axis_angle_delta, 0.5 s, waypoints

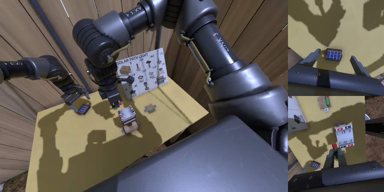R 416 -14 241, 0 0 -100, -100 -9 0, 13. L 612 195 107, -3 -1 -100, -70 71 2, 96. Base. Camera 121 -29 623, 58 -26 -77, -40 -92 0

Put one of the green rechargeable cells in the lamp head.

right position: -0.5 1.6 0.0; rotation: 0.99 0.12 0.11 0.3; gripper: 0.0
left position: 3.0 2.8 -2.3; rotation: 0.06 -0.29 0.95 5.3
base: 0.0 0.0 0.0
